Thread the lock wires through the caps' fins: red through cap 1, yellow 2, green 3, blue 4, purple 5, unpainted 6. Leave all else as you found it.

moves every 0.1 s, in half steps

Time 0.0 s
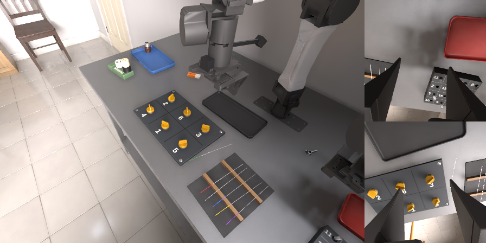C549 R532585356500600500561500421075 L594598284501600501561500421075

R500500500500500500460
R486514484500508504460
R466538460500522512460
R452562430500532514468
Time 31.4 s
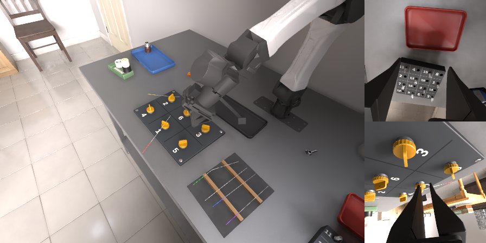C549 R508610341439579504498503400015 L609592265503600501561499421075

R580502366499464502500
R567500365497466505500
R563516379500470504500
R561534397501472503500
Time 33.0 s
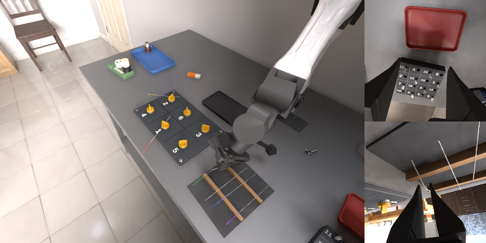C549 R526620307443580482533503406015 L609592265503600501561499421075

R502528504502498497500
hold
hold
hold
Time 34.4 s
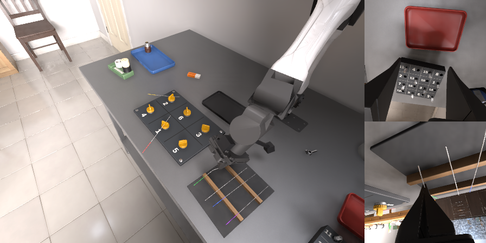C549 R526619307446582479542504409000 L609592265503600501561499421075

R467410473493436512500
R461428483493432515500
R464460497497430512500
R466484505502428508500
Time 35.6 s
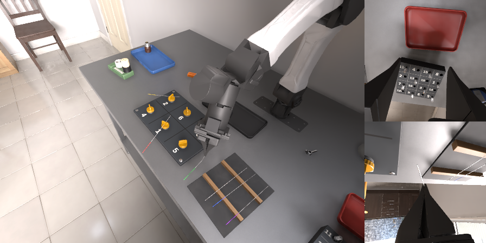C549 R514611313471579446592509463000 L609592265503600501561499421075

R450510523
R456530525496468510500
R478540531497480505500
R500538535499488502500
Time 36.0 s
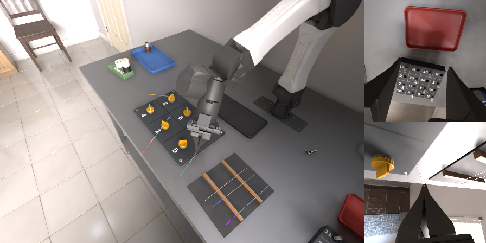C549 R509613317475578443596512474000 L609592265503600501561499421075

R515528537498494499500
R526522537500496496500
R525512532
R517498525
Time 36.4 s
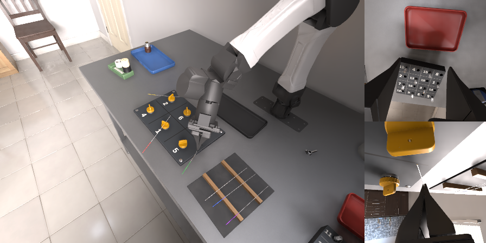C549 R511618322477579443596510475000 L609592265503600501561499421075

R513492517
R513492513
hold
hold
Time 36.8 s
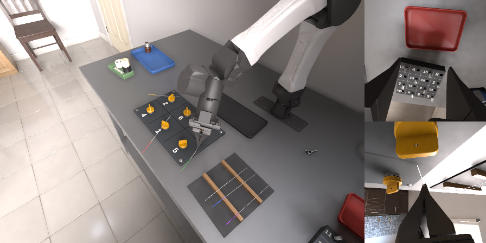C549 R511617323476578443596511475000 L609592265503600501561499421075

R513498506499498497500
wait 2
R514494511
R517494515
R519494519
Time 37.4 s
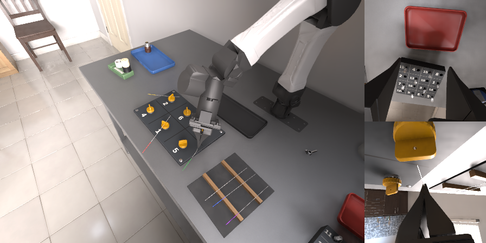C549 R511617324477579443596511476000 L609592265503600501561499421075

R521494520
R520496517
R519498512
hold
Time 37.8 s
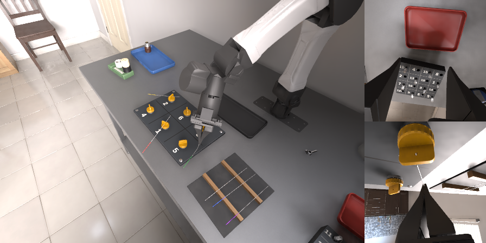C549 R512616326476579443596511475000 L609592265503600501561499421075

hold
hold
hold
R515498507
R515498509
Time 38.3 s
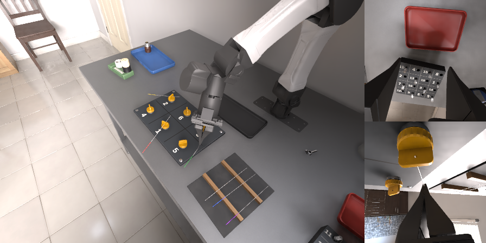C549 R513617326477579443596511476000 L609592265503600501561499421075

R514498511
R514498511
hold
hold
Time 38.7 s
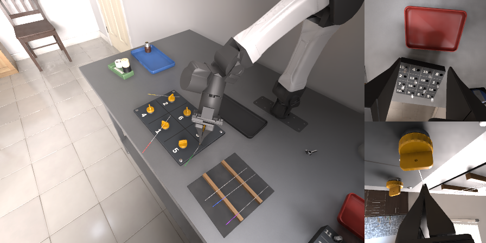C549 R513617327477579443596511475000 L609592265503600501561499421075

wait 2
R514496511
R517494515
R518496520
R520496522
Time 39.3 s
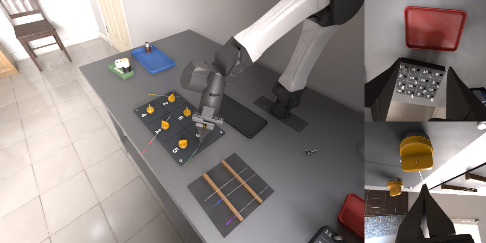C549 R513617328477579443596511475000 L609592265503600501561499421075

hold
hold
R515498507
hold
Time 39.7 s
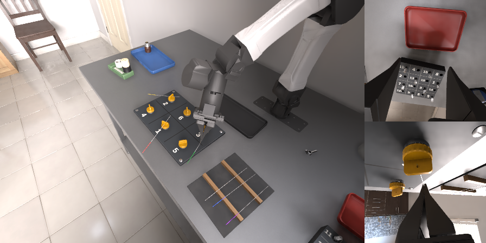C549 R514617330477579443596511476000 L609592265503600501561499421075

hold
R518498513498496499500
R522500521498492499500
R526500530
R528502538498494499500
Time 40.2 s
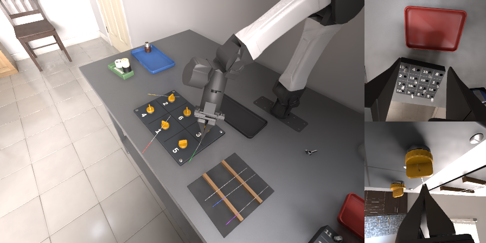C549 R515617332477579443597511477000 L609592265503600501561499421075

R526502537498496499500
R524500534498498499500
R518500528498500499500
R516498519
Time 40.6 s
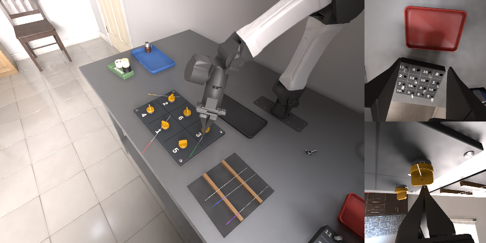C549 R516617336477579443597511476000 L609592265503600501561499421075

R513498513
R514498508497500498515
hold
hold
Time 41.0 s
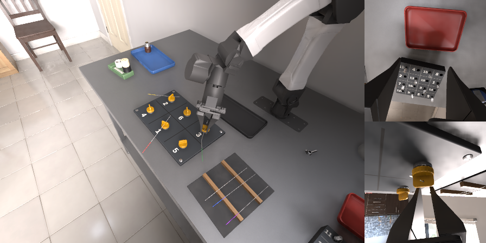C549 R517617338477579443596511476015 L609592265503600501561499421075

hold
R512498500498498499500
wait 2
R496478495500514500500
R482458491500530500500
R478444479499548502500
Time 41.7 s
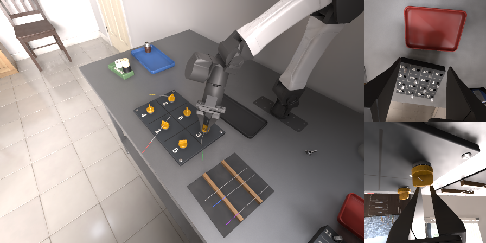C549 R517617337477579443596510474015 L609592265503600501561499421075

R476438466498560503500
R487442445496568507500
R504454429494572506500
R526472417492576505500
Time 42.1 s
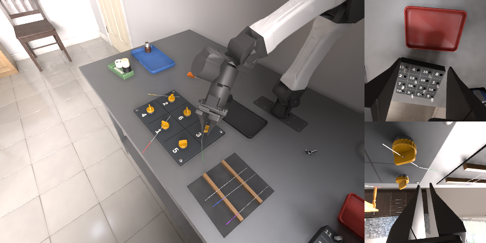C549 R517610330464578449588510453015 L609592265503600501561499421075

R548490412491578499500
R560504408491580495500
R557504404490580494500
R552500398490576496500
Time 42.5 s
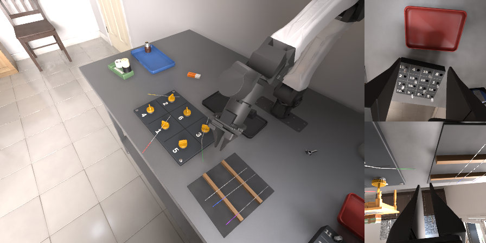C549 R527610316456579458574506433015 L609592265503600501561499421075

R549500391489568498500
R546508387491556499500
R540514386491544499500
R532516400493530500500
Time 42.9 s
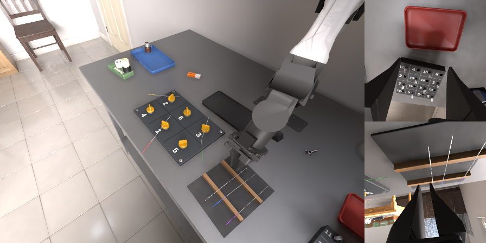C549 R536613301451580465561503421015 L609592265503600501561499421075

R526516420494520501500
R513512445
hold
hold
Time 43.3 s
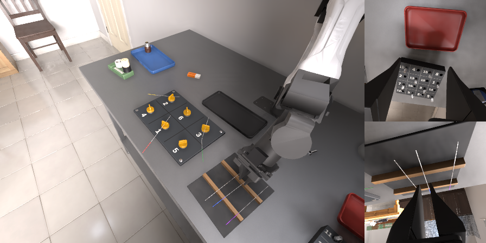C549 R540616295450581468557503418015 L609592265503600501561499421075

hold
R477508484494506506500
R471526487495508504500
R470540491498508503500
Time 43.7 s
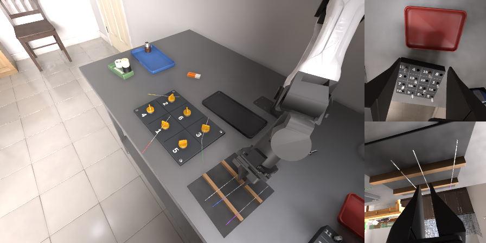C549 R538617294449580468556502417015 L609592265502600501561499421075

R474546496
R482542503502506501500
R490534508503504499500
R495526509
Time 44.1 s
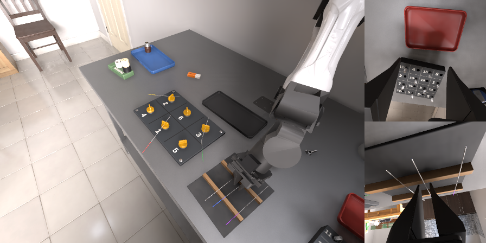C549 R537621293448580469554503416015 L609592265502600501561499421075

R496520507
hold
hold
R497516508503504499485
hold
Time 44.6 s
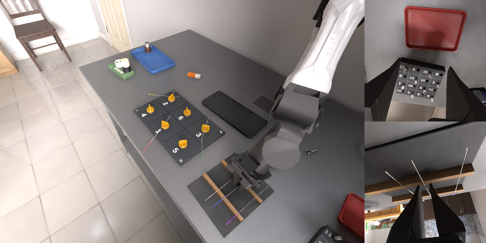C549 R536621293448580469554503416004 L609592265502600501561499421075

hold
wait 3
R496472502503492499500
R488432500503482499500
R458414511501480503500
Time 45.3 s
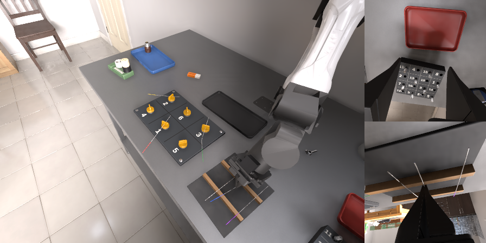C549 R536621294449580469555503417000 L609592265502600501561499421075

R419404525497484505500
R384420543493492507500
R366458568497498505500
R365490588503500502500
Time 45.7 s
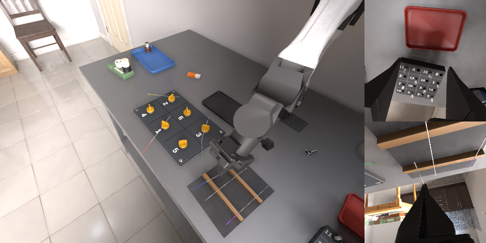C549 R521610299446578467556503417000 L609592265502600501561499421075

R370506596508502498500
R373514598509502494500
R379512597509502494500
R378508598507504493500
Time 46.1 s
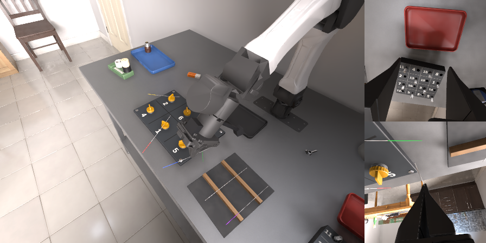C549 R504611313445579473551505414000 L609592265502600501561499421075

R380506599507504493500
R380508599507504493500
R381510598505504491500
R383512597505504491500
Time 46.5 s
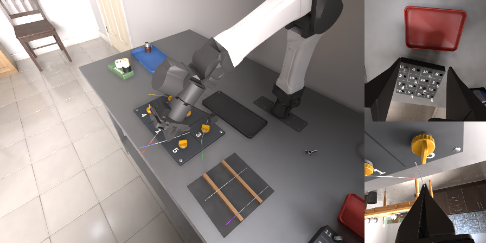C549 R486611327444580477546507411000 L609592265502600501561499421075

R385512598504506490500
R391514597505506489500
R393516596503506488500
R395518593503506488500
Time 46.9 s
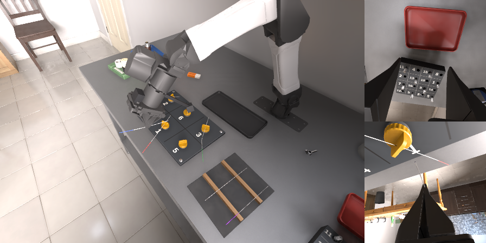C549 R469610340444581482541507409000 L609592265502600501561499421075

R397520587503504488500
R388516581500504496500
R378510575500504504500
R372512566498504515500
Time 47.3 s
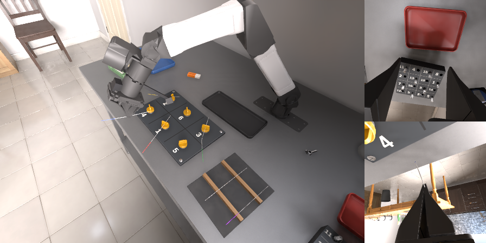C549 R451610351441579484536509407000 L609592265502600501561499421075

R378518561499504521500
R427524549
R483528539500502504500
R517526529501500498500
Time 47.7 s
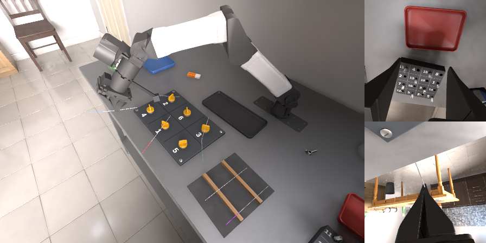C549 R441611358435575486533511406000 L609592265502600501561499421075

R530518523
R533500518501500498500
R518470516
R502448513
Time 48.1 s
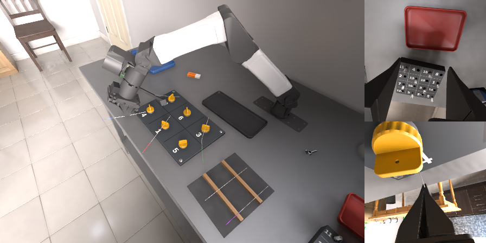C549 R447619360442580487533509406000 L609592265502600501561499421075

R492444509
R490452508
hold
hold
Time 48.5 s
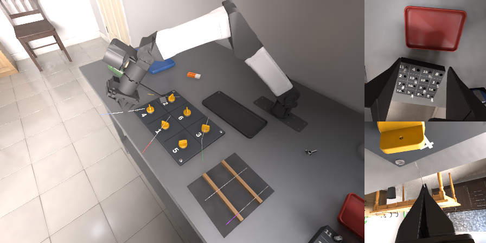C549 R446615361438578487533510406000 L609592265502600501561499421075

hold
R502478508
R506478509
R510478511
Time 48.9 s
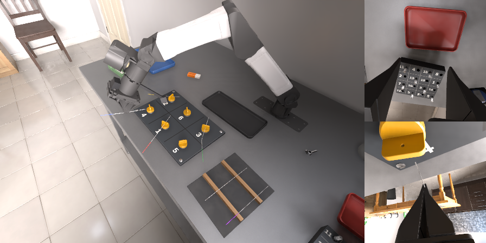C549 R447616361439578487533510406000 L609592265502600501561499421075

R510476511
R504470509
hold
hold
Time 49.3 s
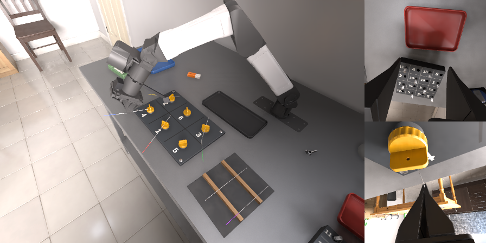C549 R449617362440579487533510406000 L609592265502600501561499421075

R494468506
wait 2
R497470508
R499470509
R501468510
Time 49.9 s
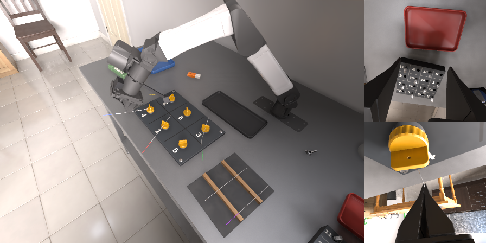C549 R449617362439578487533510406000 L609592265502600501561499421075

hold
hold
hold
hold
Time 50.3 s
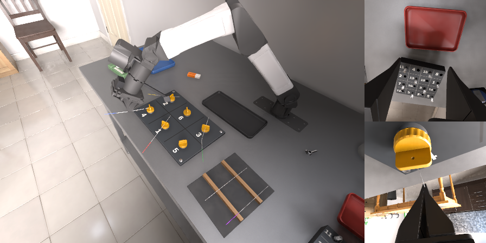C549 R450616363439578487533510406000 L609592265502600501561499421075

hold
R502470508
R507468511
R509468512
hold
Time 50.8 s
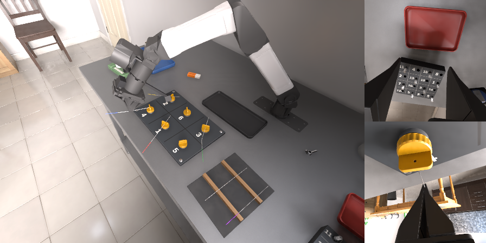C549 R451616363439578487533510406000 L609592265502600501561499421075

hold
hold
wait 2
R500474504
R503474507
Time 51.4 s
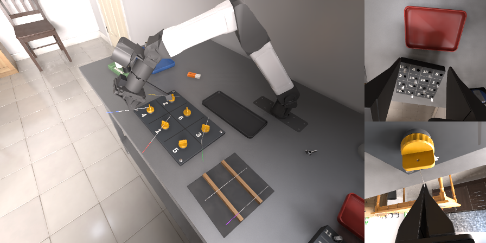C549 R451615364439578487533510406000 L609592265502600501561499421075

hold
hold
hold
hold
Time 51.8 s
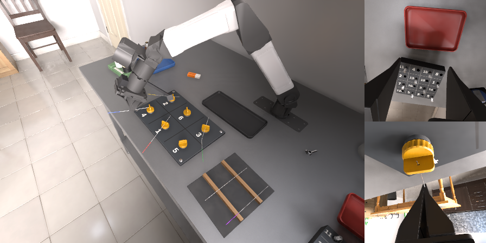C549 R452616364439578487533510406000 L609592265502600501561499421075

R500468507500496512500
R506466509500496514500
R520468510
R530470512500496512500
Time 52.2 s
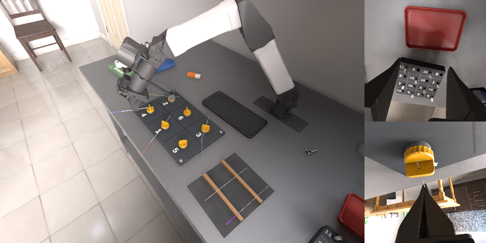C549 R454616364439578487534510406000 L609592265502600501561499421075

R534474514
R534478514499498509500
R529480513499498506500
R521480511
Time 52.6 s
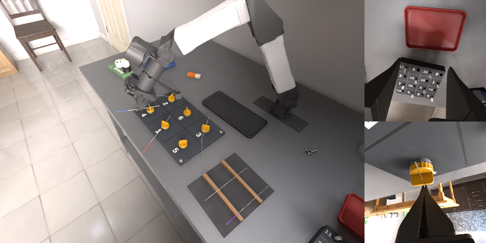C549 R460616366439578486534510406000 L609592265502600501561499421075

R512478507
R504476505500498507515
hold
R498478503500498507500
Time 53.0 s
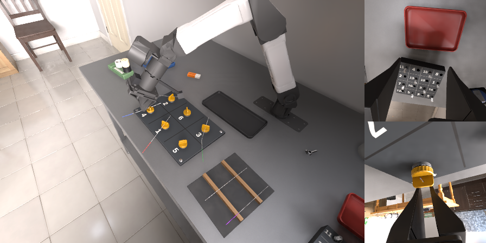C549 R461616366439578486534510406015 L609592265502600501561499421075

hold
hold
hold
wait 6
R491442488501504510500
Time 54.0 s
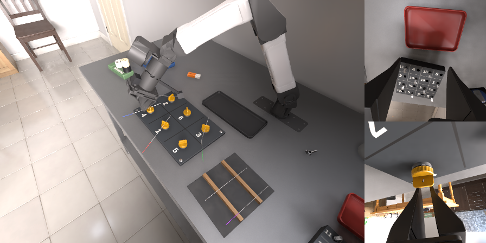C549 R461616366439578486534510407015 L609592265502600501561499421075

R492414471500508512500
R518416445
R550426423499506506500
R583442396497500505500
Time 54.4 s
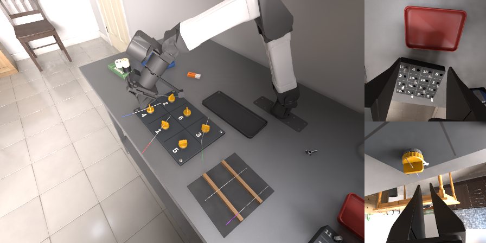C549 R463609361436576487532511406015 L609592265502600501561499421075

R617472384497496498500
R635500384497496493500
R637512389497498493500
R633508392496498495500
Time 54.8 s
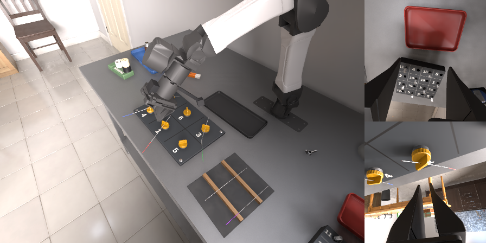C549 R481610344442579483538508408015 L609592265502600501561499421075

R627498393496500500500
R621490392495500504500
R618490392494500506500
R622496394496500502500
